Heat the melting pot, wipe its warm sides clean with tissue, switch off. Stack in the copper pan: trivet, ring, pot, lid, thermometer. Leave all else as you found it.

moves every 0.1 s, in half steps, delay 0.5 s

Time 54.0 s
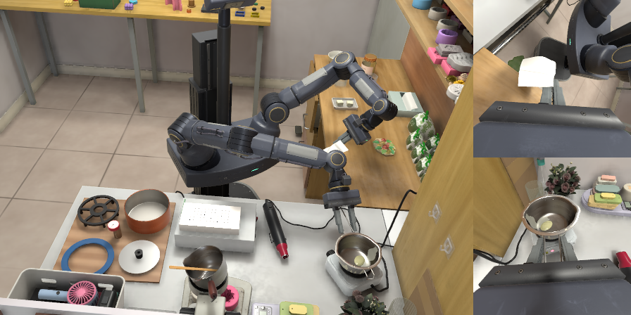C540 R597762470515557419402500482033e512719531 L603755574438578509458457580002e618705643

L474474499507484532500
L477474500507484532500
L479474498507484532500
L480472497507486532500
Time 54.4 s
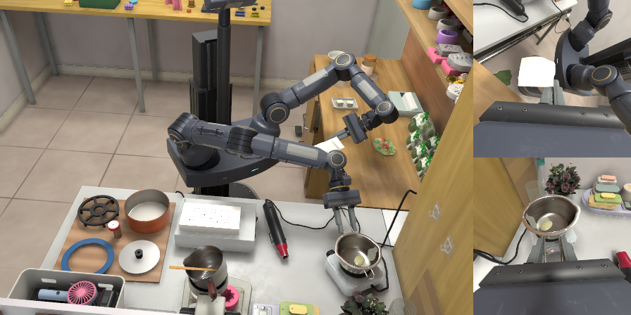C540 R598762470515557419402500482033e512719531 L598750574420560503460444573002e619708646

L482470499507486532500e505520516
L483472498508484531500e503518520
L483470498508484531500e500514520
L484470495508486534500
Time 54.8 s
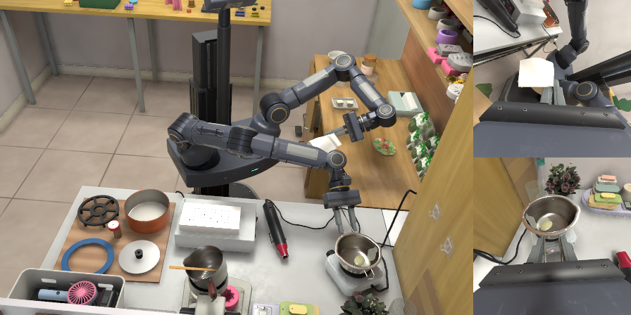C540 R598762470515557419402500482033e512719531 L593744574408538495468431565002e620711649

L486470495508486534500
L488470494508484531500
L488470494508484531500
L490472493510486533500
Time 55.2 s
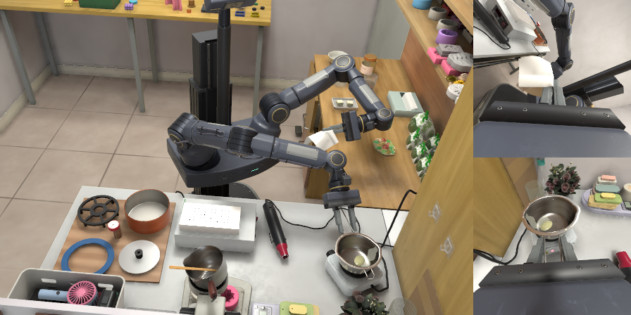C540 R598762470515557419402500482033e512719531 L589738573402516485478421557002e620714653

L492472493510486533500
L492472493508486531500e497512522
L492472493510486533500
L494474492510486533500
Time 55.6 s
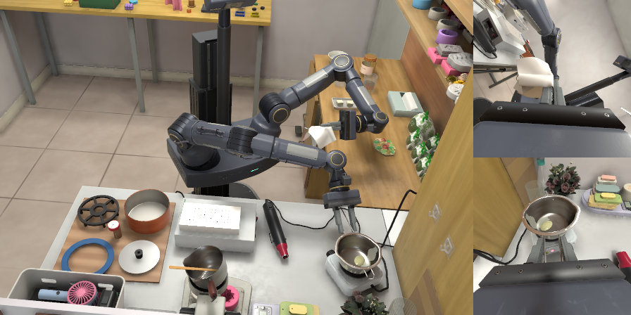C540 R597762470515557419402500482033e512719531 L587731572404490473495413549002e619716659

L496474491510484533500
L496474491508486531500
L496476491508486531500
L496476491510486533500
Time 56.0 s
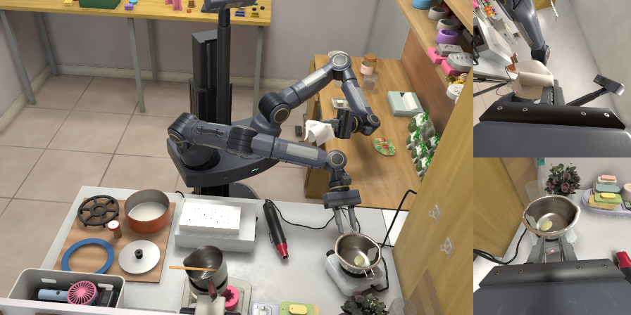C540 R597762470515557419402500482033e512719531 L586726570411472463510411544002e618717662

L498476491510486533500
L498476491510486533500e491510522
L498478491508486531500e491510522
L500480490510486533500
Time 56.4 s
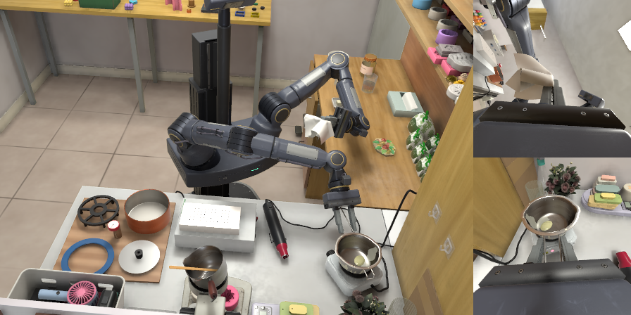C540 R597762470515557419402500482033e512719531 L585721568425455452528412540002e616718667

L500482490510486533500
L500482490510484533500
L500484490508484531500
L501486492510486530500
